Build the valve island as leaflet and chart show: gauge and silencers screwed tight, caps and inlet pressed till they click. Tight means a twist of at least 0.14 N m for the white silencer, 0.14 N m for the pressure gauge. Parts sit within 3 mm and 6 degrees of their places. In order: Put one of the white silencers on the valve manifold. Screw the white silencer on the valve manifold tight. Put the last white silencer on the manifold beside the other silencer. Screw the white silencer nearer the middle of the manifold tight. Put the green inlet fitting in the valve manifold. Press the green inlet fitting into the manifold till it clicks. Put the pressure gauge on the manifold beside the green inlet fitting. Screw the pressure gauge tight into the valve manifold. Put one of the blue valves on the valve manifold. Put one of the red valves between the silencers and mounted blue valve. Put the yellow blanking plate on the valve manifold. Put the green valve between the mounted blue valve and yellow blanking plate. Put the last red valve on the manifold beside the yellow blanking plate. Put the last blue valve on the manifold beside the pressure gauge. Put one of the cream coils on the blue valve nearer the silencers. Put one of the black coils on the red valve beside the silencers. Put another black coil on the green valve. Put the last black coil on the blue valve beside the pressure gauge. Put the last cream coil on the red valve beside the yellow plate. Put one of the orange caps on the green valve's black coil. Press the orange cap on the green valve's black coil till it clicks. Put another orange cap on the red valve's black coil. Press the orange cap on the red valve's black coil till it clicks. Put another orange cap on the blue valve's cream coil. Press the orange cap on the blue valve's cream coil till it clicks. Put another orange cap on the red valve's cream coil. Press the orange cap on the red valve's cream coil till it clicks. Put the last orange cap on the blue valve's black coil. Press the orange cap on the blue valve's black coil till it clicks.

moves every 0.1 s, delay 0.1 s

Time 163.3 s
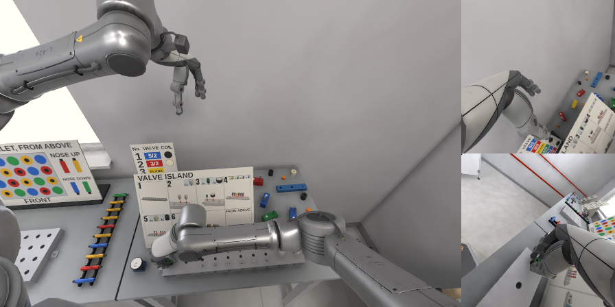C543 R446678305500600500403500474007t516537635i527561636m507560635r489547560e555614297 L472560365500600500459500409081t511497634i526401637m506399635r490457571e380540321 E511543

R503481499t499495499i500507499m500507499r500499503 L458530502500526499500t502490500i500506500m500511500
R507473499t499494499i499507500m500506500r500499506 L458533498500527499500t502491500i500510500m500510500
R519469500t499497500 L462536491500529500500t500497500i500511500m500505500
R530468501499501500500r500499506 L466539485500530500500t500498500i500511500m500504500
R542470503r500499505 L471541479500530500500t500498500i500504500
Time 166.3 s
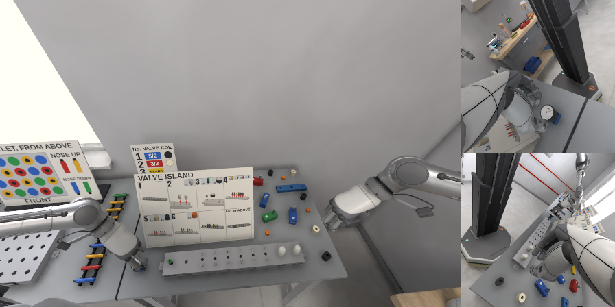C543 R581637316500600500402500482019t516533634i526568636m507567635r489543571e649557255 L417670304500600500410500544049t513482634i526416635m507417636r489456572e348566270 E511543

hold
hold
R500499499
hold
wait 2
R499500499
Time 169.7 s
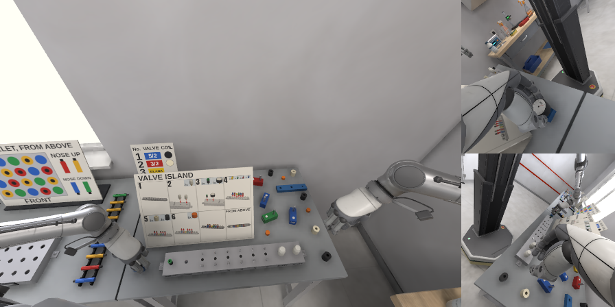C543 R583640316501600500402501482019t516533634i526568636m507567635r489543571e649559254 L418679304501600500410501544032t515474634i526425635m507426635r489456569e350574269 E511543

L504468500500502500500t501480495m499511496r500500497
L511463503500506500500t501480495r500500497
L520463506500509500500t501480495r500500497
L533471511500513500500t501480495r500499497
L543481513499515500500t501480495r500499497
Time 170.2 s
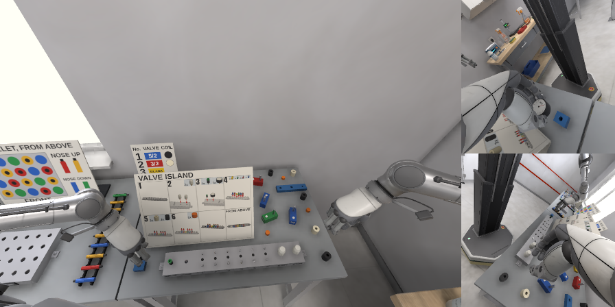C543 R583640316501600500402501482019t516533634i526568636m507567635r489543571e649559255 L423663306500600501415500552032t514474634i526426635m506426635r489456564e349565272 E511543

L551494510499516500500t501480495
L554505505500517500500t501480495r500499498
L553514497500516500500t501480495
L549519492500515500500t501480495r499499499
L539519490500514500500t501480495r499499499
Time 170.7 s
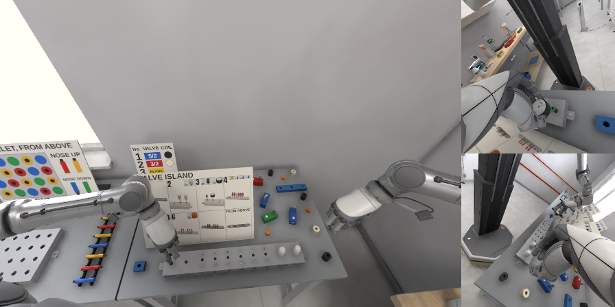C543 R583640315501600500402501482019t516533634i526568636m507567635r489543571e649559254 L449664309500600499433500574032t514475634i526426635m506427635r489455561e361586287 E511543

L529517492501511500500t501480495
L516514495501507499500t501480495
L506511497500503499500t501480495
L500506499t501480495
Lt501480495m500510497
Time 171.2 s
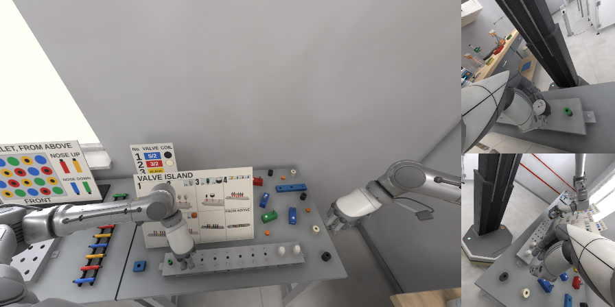C543 R582640315501600500402501482019t516533634i526568636m507567635r489543571e649559254 L459672306500600499444501583032t514475634i526426635m506427635r488454560e372600294 E511543

Lt501480495
Lt501480495
L500500499t501480495
L500502499t501480495
L499503499t501480495
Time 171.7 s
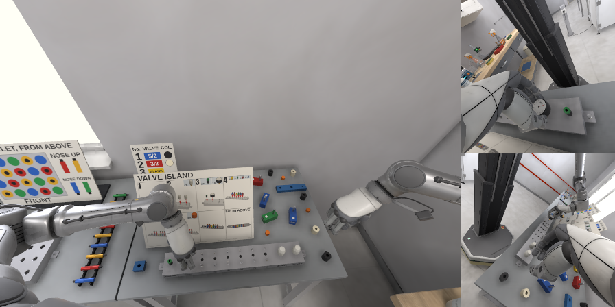C543 R582640315501600500402501482019t516533634i526568636m507567635r489543571e649559254 L459672306500600500444501583032t514474634i526426635m507426635r488454560e372600294 E511543

L499504499t501480495
L499505498t501480495
L500505498t501480495
L500505499t501480495
L500504499t501480495
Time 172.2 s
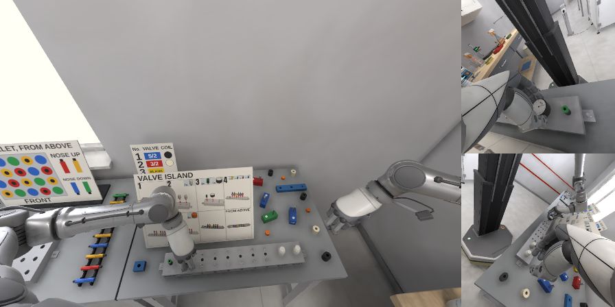C543 R582640315501600500402501482019t516533634i526568636m507567635r489543571e649559254 L459675306500600500444501583032t514474634i526426635m507426635r488454560e372601293 E511543

L500504499t501480495
L500503499t501480495
Lt501480495
L499501499t501479495
Lt501479495
Lt501480495
Lt501479495
L500500499500501500500t501479495
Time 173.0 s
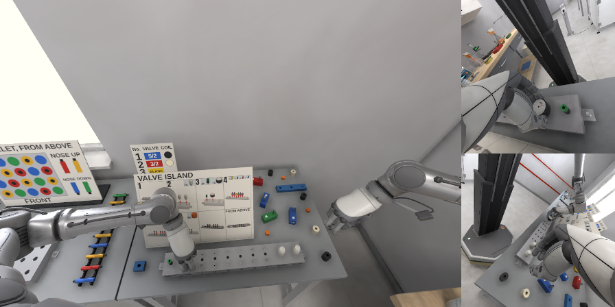C543 R582640316501600500402501482019t516533634i526568636m507567635r489543571e649559254 L459677306500600500444501583032t514475634i526426635m507427635r488454560e373602293 E511543

L500500499500505500500t501479495
L500501499500510500500t501479495
L500501500501520500500t501479495i498510497
L499500499501532501500t501479495
L500500499500543501500t501479495
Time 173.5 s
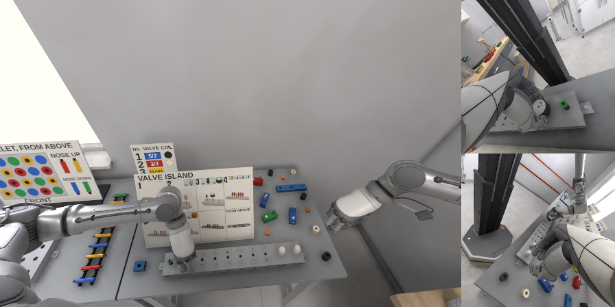C543 R583640316501600500402501482019t516533634i526568636m507567635r489543571e649559254 L459677306501600500462500593032t514475634i526426635m506427635r488454560e376602297 E511543

L500501500500549501500t501479495
L500501500500552501500t501479495
L500500500500553501500t501479495e537498533
L500500500500553501500t501480495e538487539
L500501500500553501500t500480495e541476544
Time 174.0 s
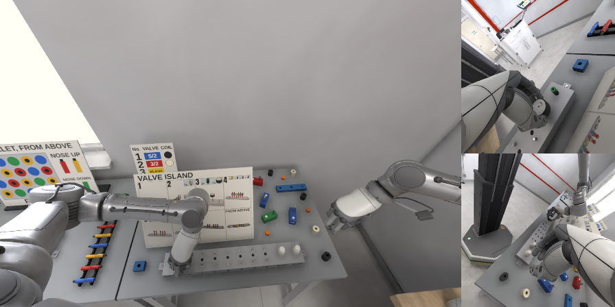C543 R582640315501600500402501482019t516533634i526568636m507567635r489543571e649559254 L459677306500600500546500589032t514474634i525426635m506427635r488454560e391603312 E511543

L500501500500553501500t500480495e544469545
L500500500500552501500t500480495e544469539
L500500500500547500500t500480495e541473531
L500500500500539500500t500480495e535479522
L500500500500524500500t500480495
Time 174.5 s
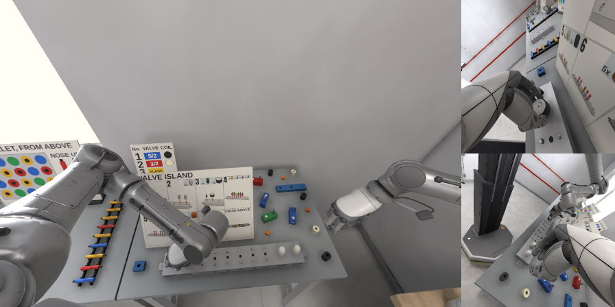C543 R582640315501600500402501482019t516533634i526568636m507567635r489543571e649559254 L459676306500600500598500521032t515474634i525425635m506426635r488454560e411589331 E511543

Lt500480494i499511497
Lt500480494
Lt500480494
Lt500485496i499509498m500508497
Lt500495499i500503499m500503499
L500500500500499500500t500501500i500499500m500499500
L500500500500498500500
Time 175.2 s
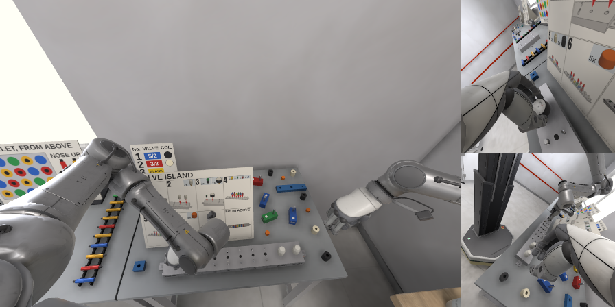C543 R582640315501600500402501482019t516533634i526568636m507567635r489543571e649559254 L459677306500600500600500507033t515474634i526425635m506426635r488454560e416586334 E511543

L500499500500494500500t500501500i500499500
L499499500500482500500t500501500m500499500
L499500499500468499500t500503500i500497500m500498500
L499500499500456499500t499505500i500495500m500494499r500501503
L499500499500448500500t499504500m500494499r500501506
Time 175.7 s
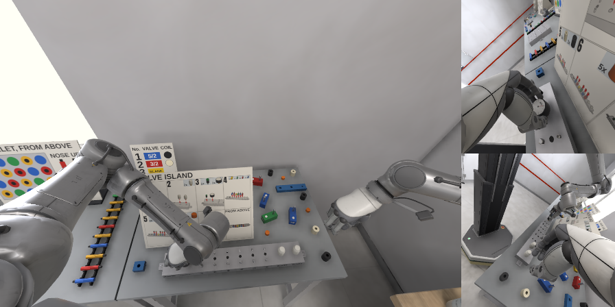C543 R582640315501600500402501482019t516533634i526568636m507567635r489543571e649559254 L459677306500600500595500531038t514477634i526423635m506423636r488454560e413586333 E511543

L499499500500444500500t500502500m500496499r500501507
L499499499500444499500r501501506
L498499499500444499500m500501500r501501505
L498500499500443499500r501501504
L498500499500444499500
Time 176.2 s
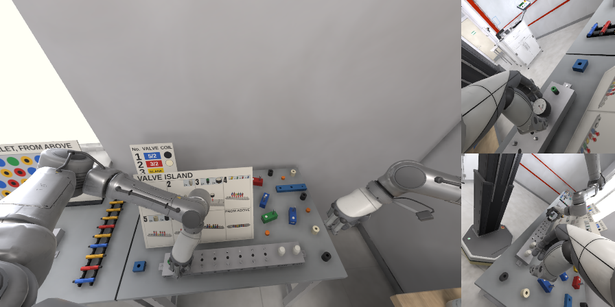C543 R582640315501600500402501482019t516533634i526568636m507567635r489543571e649559254 L459677306499600501529500596046t514480634i526418635m506418635r489456568e395586324 E511543

L498500499500444499500e456494467
L499500499500444498500
L499500499500443498500
L498500499501443498500
L498499498501444499500
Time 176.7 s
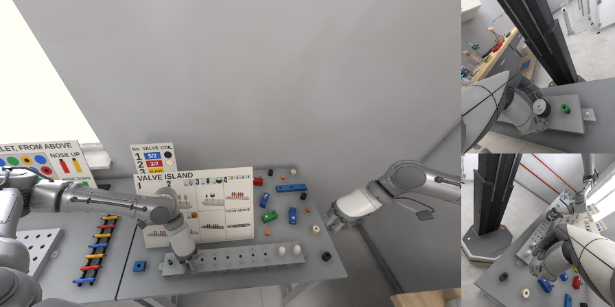C543 R582640315501600500402501482019t516533634i526568636m507567635r489543571e649559254 L459677306499600500435500576046t514480634i526418635m506418635r490456571e373584307 E511543

L500499497501444499500
L501499497501444498500e476535422
L502499497502444498500
L501500497502444499500
L500500498502443500500e525569391
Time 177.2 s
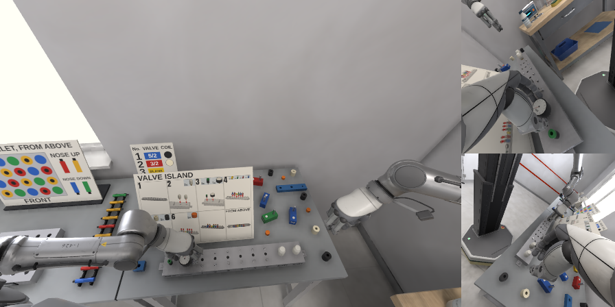C543 R583640315501600500402501482019t516533634i526568636m507567635r489543571e649559254 L460676306500600498401500488046t514480634i526418635m506418635r490456571e359596274 E511543

L499500499503443500500
L499500499503443501500
L499500498502444502500
L499499498501449502500
L500499498501458502500e578532454
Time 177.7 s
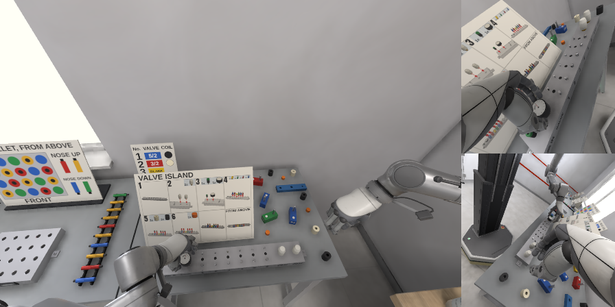C543 R583640316501600500402501482019t516533634i526568636m507567635r489543571e649559255 L459677307502600499456500410046t514480634i526418635m506418635r490456571e384628225 E511543

L500499499501474502500
hold
hold
hold
hold
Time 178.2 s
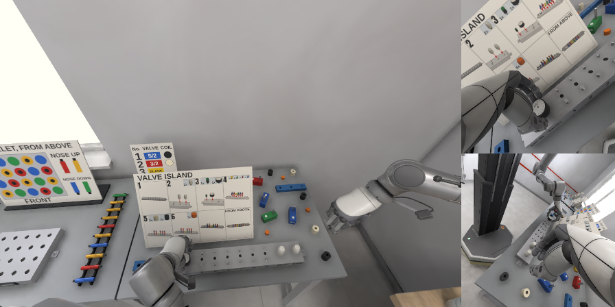C543 R582640316501600500402501482019t516533634i526568636m507567635r489543571e648559255 L459676307500600500494500400046t514480634i526418635m506418635r490456571e404636212 E511543

hold
Lt500498500i500503500m500503500
L499500500t501496500i500504500m500504500
Li500504500
L498500500500501500500t501497500i500504500m500504500
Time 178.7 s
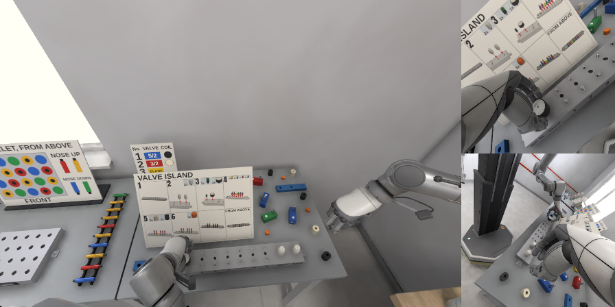C543 R582640316501600500402501482019t516533634i526568636m507567635r489543571e648559255 L459676307500600500494500400042t514479634i526420635m506421635r490456571e404636212 E511543

Lt500497500i500504500m500504500
L499500499501502499500t500502500i500504500m501504500
L500500499501504499500i500504500m501504500
L499500499500508500500i500505500m500499500
L499500499500519500500t500496500i499501500m500501500
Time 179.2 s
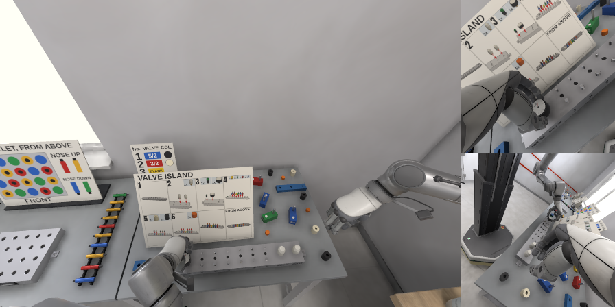C543 R582640316501600500402501482019t516533634i526568636m507567635r489543571e649559255 L459677307500600501492501400036t514478634i526425635m507425635r490456571e402635212 E511543

L499500499500532500500t501487498i499505498m500505498r500500498
L499500499500545500500t502480496i498508497m500509497r500500497
L499499500499553499500t501479495i499510497m499510496
L499499500499556499500t501479495m499510497r500500497
L499499500499556499500t501479495r500500497
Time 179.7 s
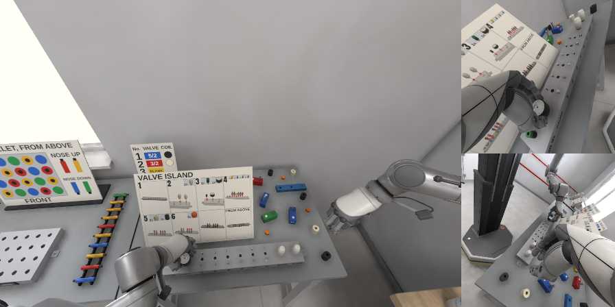C543 R583640316501600500402501482019t516533634i526568636m507567635r489543571e649559255 L460677307499600501435500424033t514476634i525427635m507426635r490456568e375622234 E511543

L499499500499555499500t501479495
L498499500499554499500t501479495i499508498r500500497
L498499501499552499500t501479495r500499497
L498499502499552500500t501479495
L498499502499554500500t501479495r499499497e530465578
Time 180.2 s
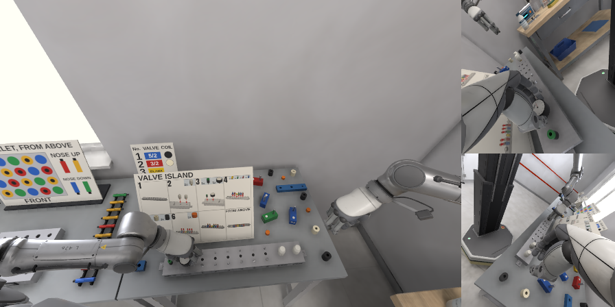C543 R583640316501600500402501482019t516533634i526568636m507567635r489543571e649559255 L460677306500600501400500510032t514476634i526428635m506427635r490456564e360590283 E511543

L499499502499556500500t501479495m500509497
L500499501498556500500t500481495i498510498r499499498
L500499501499557501500t500481496
L501499501499557501500t500481495r500499499
L501499501500557501500t500481495
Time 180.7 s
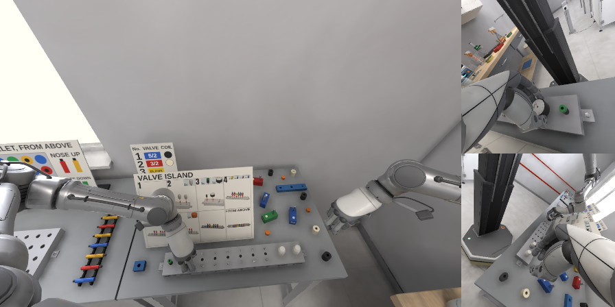C543 R582640316501600500402501482019t516533634i526568636m507567635r489543571e649559254 L459677306501600501451500587032t514475634i526427635m506426635r489454561e377581313 E511543

L501499500500556502500t500481495m500511496
L501499500500556502500t500481495
L501499500500557501500t500481495e549503528
L501499500500557501500t500481495
L501499499501556501500t500481495
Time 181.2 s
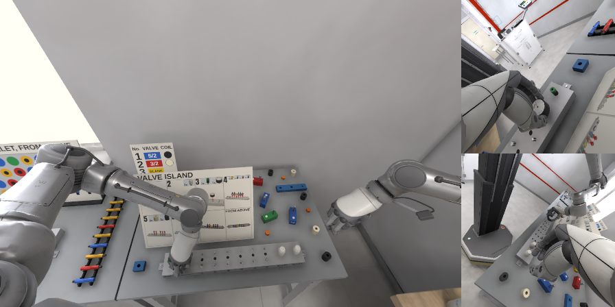C543 R582640315501600500402501482019t516533634i526568636m507567635r489543571e649559254 L459677306501600499546500589032t514475634i526427635m506426635r489454560e399583328 E511543

L501499499501556501500t500481495
L501499499501551501500t499481495
L501499499501544501500t499481495
L500499499500529500500t499481495
Lt499481495
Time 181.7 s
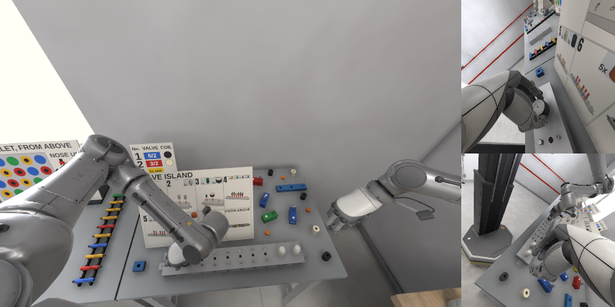C543 R582639315501600500402501482019t516533634i526568636m507567635r489543571e649558254 L459677306499600500598501518032t514475634i526427635m506426635r489454560e416584335 E511543

Lt499481495
Lt498486497i499507498m500508498
Lt498489497i499506498m500506498
Lt499495499i500502499m500503499
Lt500500499i500500501m500500499
L500499499501499500500t500501500i500499500m500499500
L500499499501496500500
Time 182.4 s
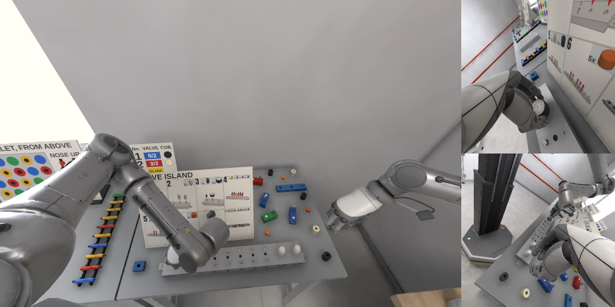C543 R582639315501600500402501482019t516533634i526568636m507567635r489543571e649558254 L459677306499600500600501508035t514476634i526426636m506424635r489454560e418584336 E511543

L500499499500485500500t500501500i500499499m500499500
L499500499500471500500t500502500i500498500m500498500
L499500499500457499500t499504500i499494500m500495500r500501502
L499500499500449499500i499494500m500495500r500501506
L498499500500445499500t500502500m500497500r500502508
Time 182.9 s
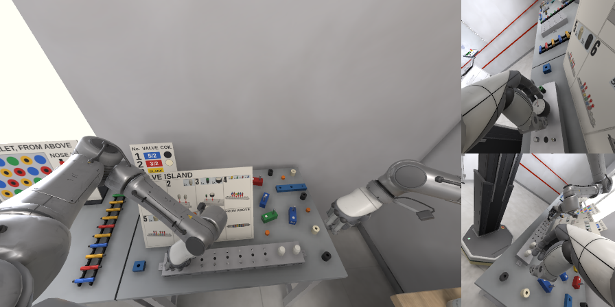C543 R582640315501600500402501482019t516533634i526568636m507567635r489543571e648559254 L459677306499600501585500552042t514479634i526421635m506420635r489454561e412584334 E511543

L498499499499444499500i500499500r501502507
L498500499499444499500r500501505
L499500499500444499500
L499500500500444499500r500500502e456494472
L499499500500444499500
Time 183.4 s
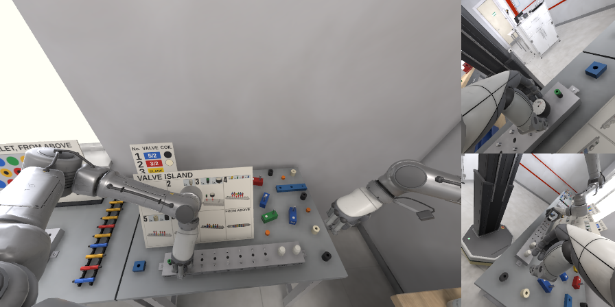C543 R582639315501600500402501482019t516533634i526568636m507567635r489543571e649558254 L459677306499600500503500600046t514480634i525418635m506418635r489456570e392584324 E511543

L498499500500444499500
L498500499500443499500
L498500498501443498500
L499500498501444498500
L499499498501445498500
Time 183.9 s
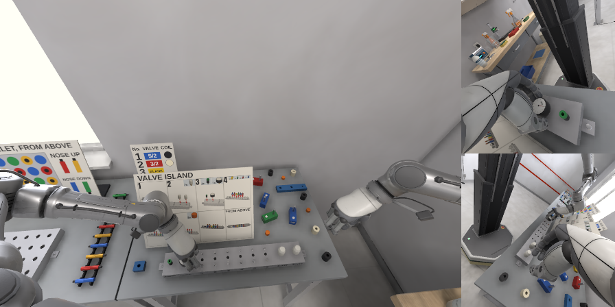C543 R582640315501600500402501482019t516533634i526568636m507567635r489543571e649559254 L459677306499600499418499557046t514480634i525418635m506418635r489456571e371582305 E511543

L501499497501446499500
L501500497502447499500e482548413
L501500497502447499500
L500500498503445499500
L500499499503444500500
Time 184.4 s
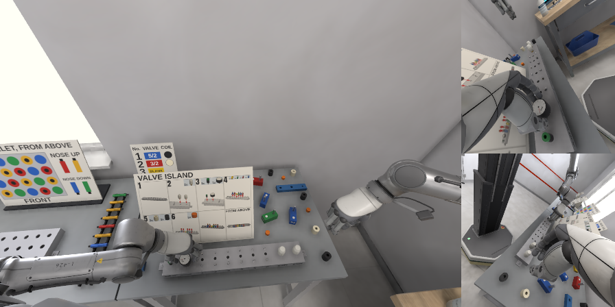C543 R583640316501600500402501482019t516533634i526568636m507567635r489543571e649559254 L459677307500600498406500467046t514480634i525418635m506418635r489456571e359598269 E511543

L499500499502443501500
L499500499502443501500
L499500499502446502500
L499499498502453502500
L500499498501468502500
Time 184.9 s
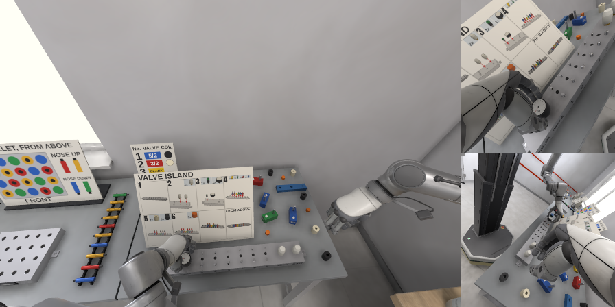C543 R583640316501600500402501482019t516533634i526568636m507567635r489543571e649559255 L459677307502600499466500406046t514480634i525418635m506418635r489456571e386629223 E511543

L500500499501485502500
hold
hold
L499499499
hold
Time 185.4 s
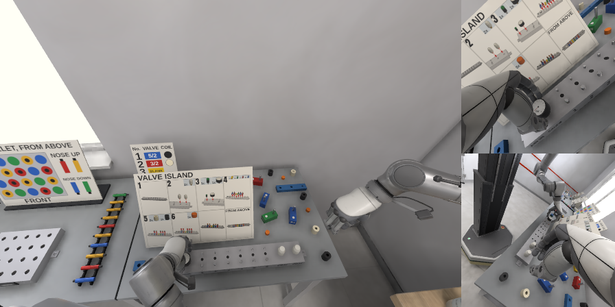C543 R582640316501600500402501482019t516533634i526568636m507567635r489543571e649559255 L459677307500600501494501400046t514480634i525418635m506418635r489456571e402636213 E511543

Lt500499500i500502500m500502500
Lt501496501i500505500m500505500
hold
Lt501496500i500505500m500505500
L499499499500501500500t501495500i500505500m500505500
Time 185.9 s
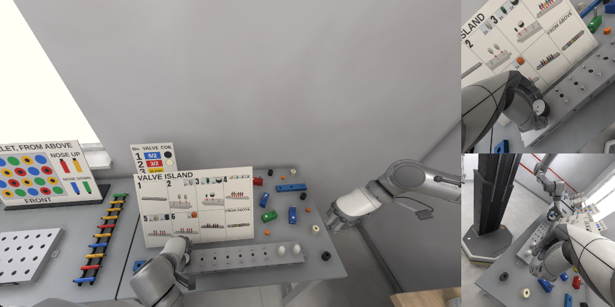C543 R582640316501600500402501482019t516533634i526568636m507567635r489543571e649559255 L459677307500600501494501400038t514477634i525423635m506423635r489456571e402636213 E511543

Lt500499500i500505500m500505500
L499499499500502500500i500501500m500501500
L499499499500504500500t501491498i499503499m500504498r500500499
L499499499500509499500t501482496i499507498m500507497r500500497
L499499499500521499500t502478494i499510497m500510496
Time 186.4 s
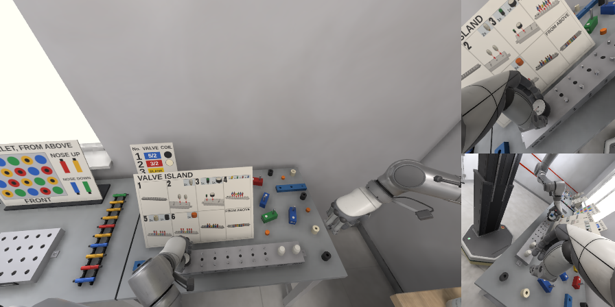C543 R582640316501600500402501482019t516533634i526568636m507567635r489543571e649559255 L459677307500600501490501400035t514476634i526425636m506425636r489456571e400635214 E511543

L499499500500534500500t502479495r500500497e440474538
L499499500500545500500t502478494i499511497m500511496r500500497
L500499500500552499500t502479495r500500497
L500499499500556499500t502478494i499510498r500500497
L500499499499556499500t502478494m500510497r500499497
